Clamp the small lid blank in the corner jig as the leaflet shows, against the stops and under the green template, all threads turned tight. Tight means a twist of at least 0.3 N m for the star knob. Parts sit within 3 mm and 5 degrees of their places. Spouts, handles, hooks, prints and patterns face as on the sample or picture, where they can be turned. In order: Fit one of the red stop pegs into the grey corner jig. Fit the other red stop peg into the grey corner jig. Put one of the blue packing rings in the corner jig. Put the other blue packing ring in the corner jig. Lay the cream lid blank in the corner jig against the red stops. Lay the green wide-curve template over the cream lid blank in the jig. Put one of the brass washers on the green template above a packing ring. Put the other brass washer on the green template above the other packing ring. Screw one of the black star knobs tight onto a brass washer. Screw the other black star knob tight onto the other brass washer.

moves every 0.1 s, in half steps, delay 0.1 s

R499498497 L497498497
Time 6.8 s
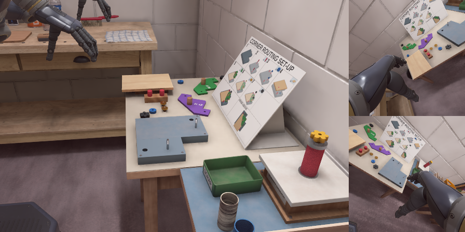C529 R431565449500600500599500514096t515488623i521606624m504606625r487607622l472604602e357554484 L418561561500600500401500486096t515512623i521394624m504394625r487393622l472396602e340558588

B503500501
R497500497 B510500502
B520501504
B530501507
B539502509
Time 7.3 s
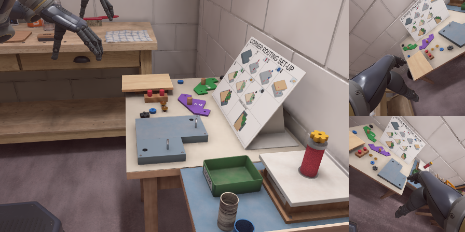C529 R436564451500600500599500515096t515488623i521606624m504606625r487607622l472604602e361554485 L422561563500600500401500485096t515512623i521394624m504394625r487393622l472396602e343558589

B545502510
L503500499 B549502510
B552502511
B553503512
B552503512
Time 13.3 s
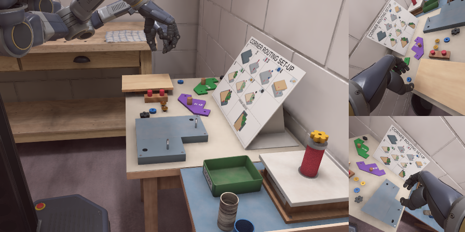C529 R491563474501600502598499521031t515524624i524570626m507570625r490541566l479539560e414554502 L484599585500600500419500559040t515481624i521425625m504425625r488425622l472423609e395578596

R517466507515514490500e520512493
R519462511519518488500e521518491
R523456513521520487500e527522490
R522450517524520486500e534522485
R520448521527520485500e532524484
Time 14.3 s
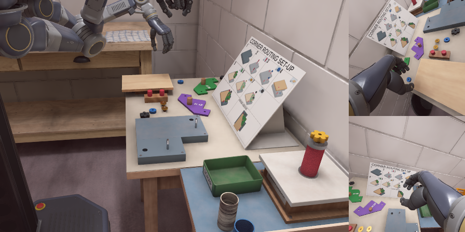C529 R502540485528589535596476484031t515524624i524570626m507570625r490541566l479539560e430565494 L484599585500600500419500559040t515481624i521425625m504425625r488425622l472423609e395578596

R502468549534510496500e538534466
R497480554534510501500e538532462
R493492556534510505500e537534459
R493506556534508510500e536532456
R492522555531508515500e532532456
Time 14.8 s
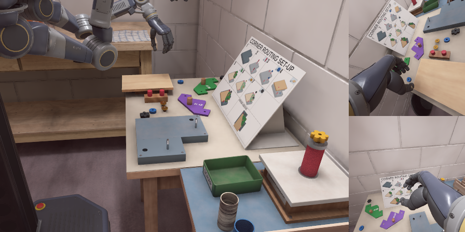C529 R504531503536572559592483465031t515524624i524570626m507570625r490541566l479539560e440574485 L484599585500600500419500559040t515481624i521425625m504425625r488425622l472423609e394578596

R491536552529508519500e528530454
R488550553525508521500e528530451
R484570560508500518500e525532448
R481590574479478504500e519532451
R473606584453454489500e511530456
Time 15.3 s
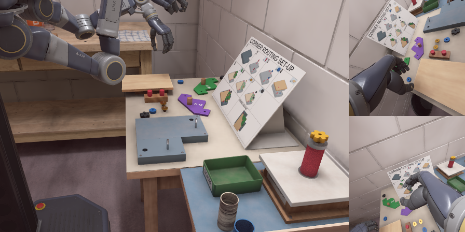C529 R501543520529564571591506458031t515524624i524570626m507570625r490541566l479539560e448583472 L484599585500600500419500559040t515481624i521425625m504425625r488425622l472423609e394578596

R468618581443442483500e507528460
R463624569443440483500e503526463
R460628553448444486500e502524464
R459626539453448489500e500522468
R460622526459450495500e501520470
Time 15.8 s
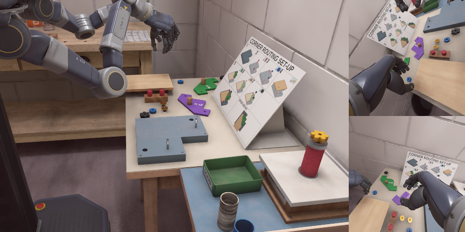C529 R491578539510591541599486508031t515524624i524570626m507570625r490541566l479539560e450590461 L484599585500600500419500559040t515481624i521425625m504425625r488425622l472423609e394578596

R461614517464454498500e499518474
R463604509469460498500e498514476
R466592504473466499500e497512480
R470578497479472500500e498512483
R473564494484478500500e499510486
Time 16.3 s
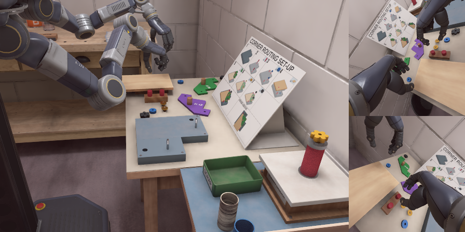C529 R481609543502599510586493550031t515524624i524570626m507570625r490541566l479539560e449595454 L484599585500600500419500559040t515481624i521425625m504425625r488425622l472423609e394578596

R481548494488482500500e499506490
R487534495492488502500e499502493
R490518497496494502500
hold
hold
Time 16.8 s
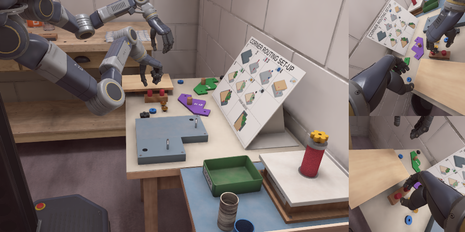C529 R476622542500600500578500563031t515524624i524570626m507570625r490541566l479539560e449597451 L484599585500600500419500559040t515481624i521425625m504425625r488425622l472423609e394578596

hold
hold
hold
R499496497
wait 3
R496522495
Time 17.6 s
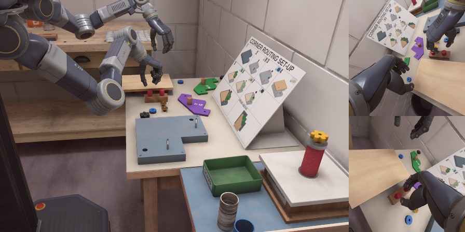C529 R476621542500600500578500563031t515524624i524570626m507570625r490541566l479539560e449597451 L484599585500600500419500559040t515481624i521425625m504425625r488425622l472423609e394578596

R494546494
R496552495
R499544497
R499526497
hold
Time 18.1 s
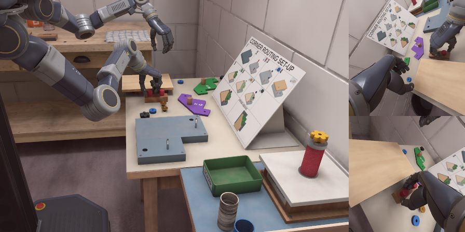C529 R476632541499600500578500563031t515524624i524570626m507570625r490541566l479539560e446600449 L484599585500600500419500559040t515481624i521425625m504425625r488425622l472423609e394578596

hold
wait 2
R498498499500496500500t500505500i500495500m500495500
hold
R499498497i500494500m500495500
Rt500504500i500494500m500495500
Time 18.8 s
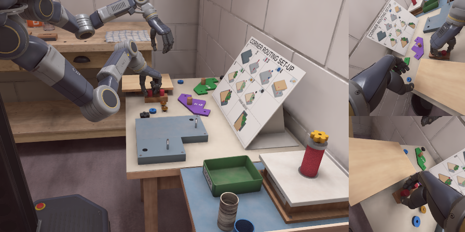C529 R475633541499600500577500564023t515528624i524565626m507565625r490541566l479539560e446601448 L484599585500600500419500559040t515481624i521425625m504425625r488425622l472423609e394578596

R499500497501502498500i500494500m500495500
Rt500503500i500494500m500495500
Rt500499500i500499500m500495500
Rt500504499i499497499m500498499
Rt501514496i499494497m499496497r500500498l500500498
